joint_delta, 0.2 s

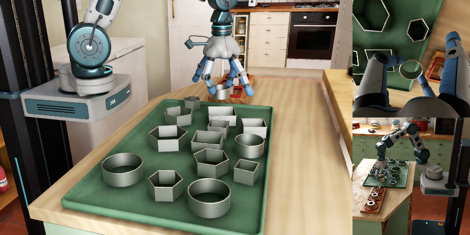R joints 44 -74 20 105 0 55 -29, 506 79 85, 0 0 -100, 51 86 0, 54, tips 0 -36 157, 110 0 149, 0 37 157, -110 0 149. Torso joints 582. Base. Camera 673 -891 383, -29 88 -38, 95 30 -3

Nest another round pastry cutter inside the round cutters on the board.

R456508500465500536536485t500507498i493500504m500488496r505500504 B500500500
